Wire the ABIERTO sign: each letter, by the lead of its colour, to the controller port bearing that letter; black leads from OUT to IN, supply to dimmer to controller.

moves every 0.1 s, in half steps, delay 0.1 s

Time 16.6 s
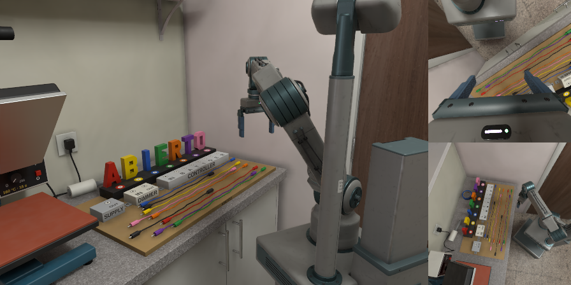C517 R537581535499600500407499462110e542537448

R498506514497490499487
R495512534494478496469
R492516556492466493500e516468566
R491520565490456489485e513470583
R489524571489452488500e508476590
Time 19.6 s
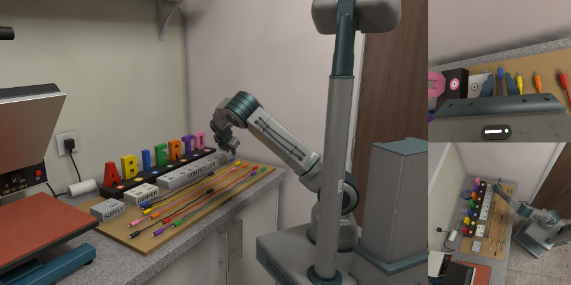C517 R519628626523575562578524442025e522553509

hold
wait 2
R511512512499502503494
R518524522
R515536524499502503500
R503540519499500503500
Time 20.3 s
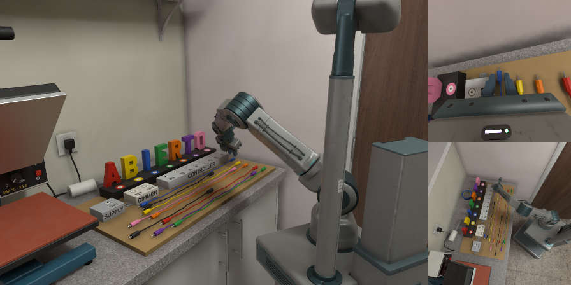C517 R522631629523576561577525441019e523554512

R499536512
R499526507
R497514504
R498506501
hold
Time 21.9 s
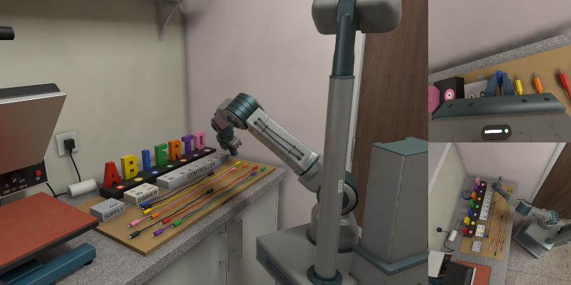C517 R522629628528581552568521430012e523555515

R490454463475546513500
R484462459475546517500e505514527
R477468455476546519500e504516525
R470472450480546522500
R466474447482546527500
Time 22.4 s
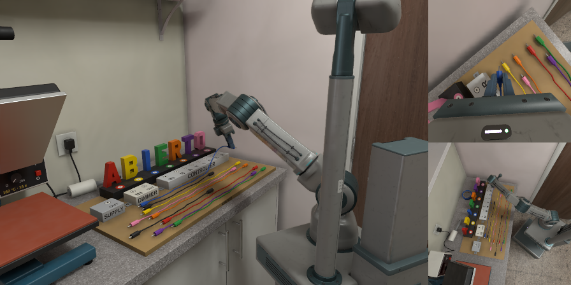C517 R518617617531593520531510406012e525557521

R464474442486544530500
R460476439490544532500
R454478436492542533500
R450478433497542533500
R446480433502540535500
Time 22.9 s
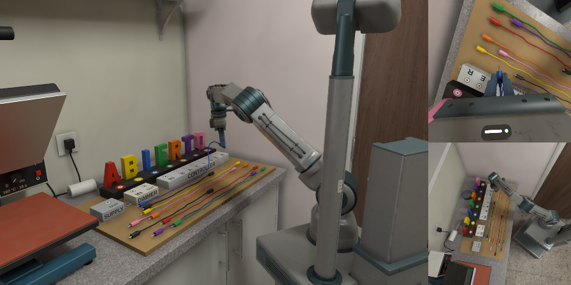C517 R507611601506600501489502401012e529551517

R440480432505540536500
R439480433508538534500e526448419
R437482433512538532500
R433482435515538533500
R426482439516536532500
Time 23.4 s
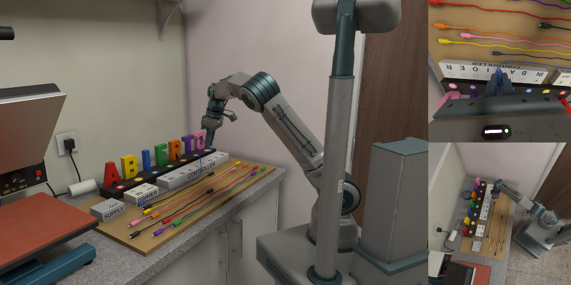C517 R490605582477597512453499412012e534537496

R420482444520534530500
R414482450523534528500
R407482462525532528500
R398482476527530527500
R390486496526526525500
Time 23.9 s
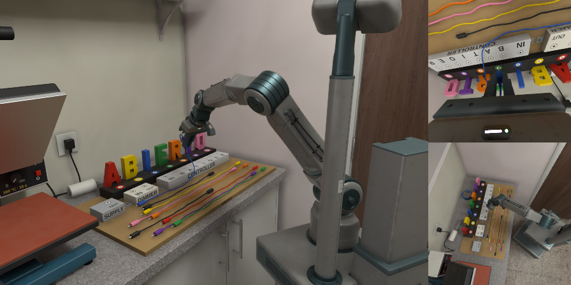C517 R470601570461584537430499429012e535535473

R386494511524522521500
R392516526523518518500
R402540532522512516500
R432566526514506511500
R465582515507504505500
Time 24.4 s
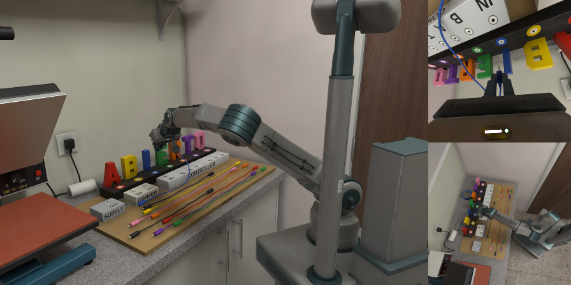C517 R441603573457566562417498444012e517555465

R488576506
R496564502
R501544502
R503528501500500500500
R502514499
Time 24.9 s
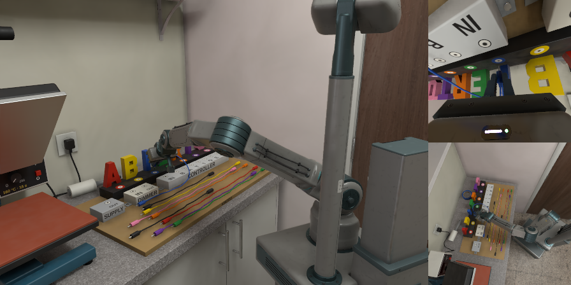C517 R436622575457563565416498446012e511563467

hold
R501500502
hold
hold
R498502501
R496506502
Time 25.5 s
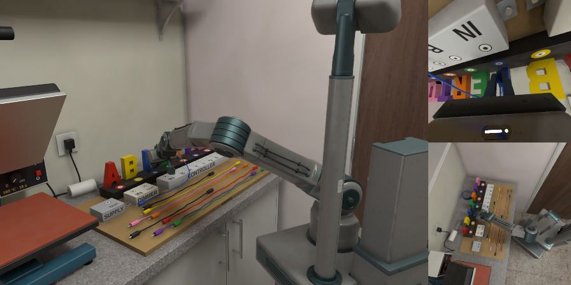C517 R436623575457563565416498446012e511563467

R499510503
R501510502
R500512500
R500514500
R500516500499500498500
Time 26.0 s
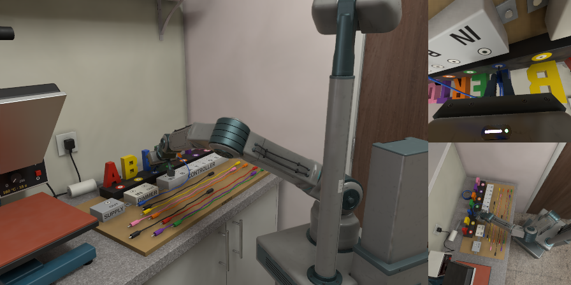C517 R436625576457562565416498446012e510564468

hold
hold
hold
R500512500
R500522500
R500528500496500497500
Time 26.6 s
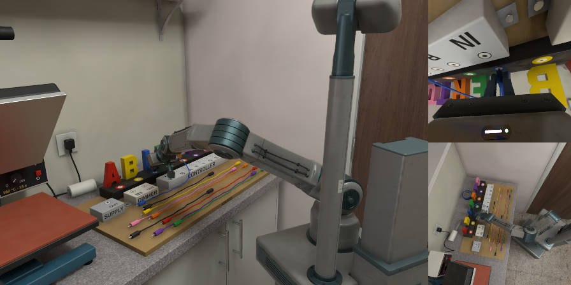C517 R436627575457562565416498446013e510565468

R500534500493500495500
R500536500
R500532500
R500534500
R500532500
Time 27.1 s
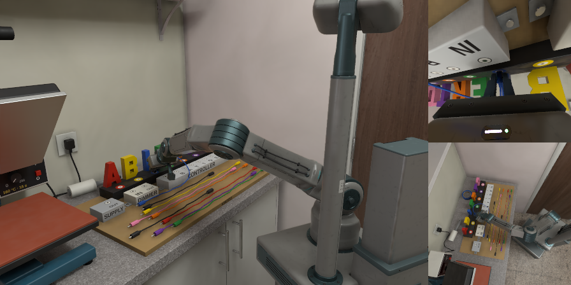C517 R436628575456562566416498446013e509565468

R500522500
R500510500495500496500
R498504501
R499498503499498498500
R499496503
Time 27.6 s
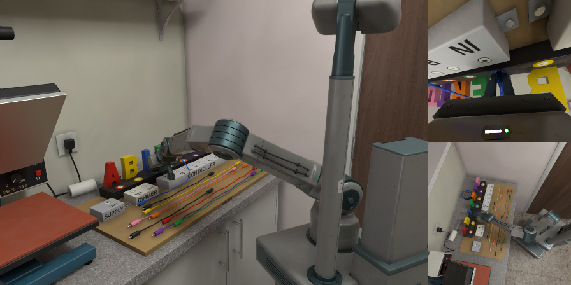C517 R436628575457563565416499446013e509566468

hold
hold
R499496503501500502510
R499496503501500502508
hold
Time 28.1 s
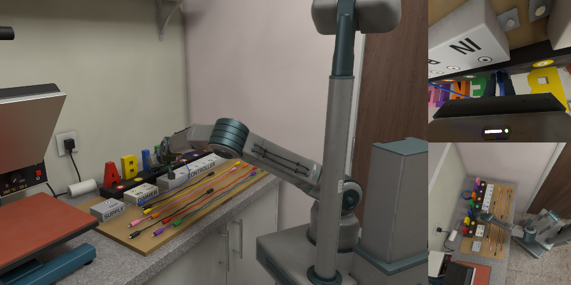C517 R436628576457563565416498445023e510565468

hold
R507492492
R518476477
R535458464496496497500
R554444452492490493500
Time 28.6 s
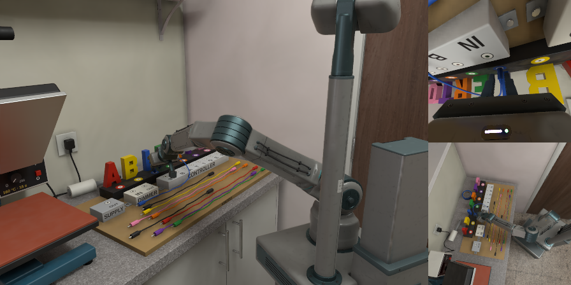C517 R438624572456563564417499445021e511562466

R572440456486482489500
R582444463481474485500
R586450479478468480500
R584460493477466476500
R581470506477464472500
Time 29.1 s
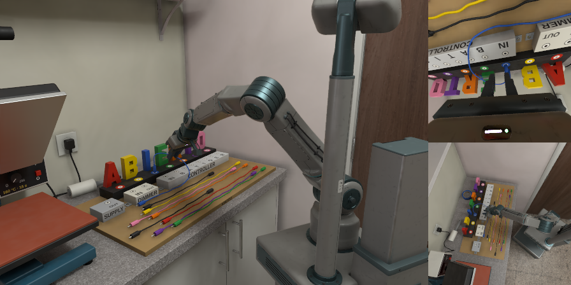C517 R458609563453577544431499428021e532538468

R575476515477462469500
R572480522479460468500
R568484528481460467500
R566488532485462465500
R563492535486462464500
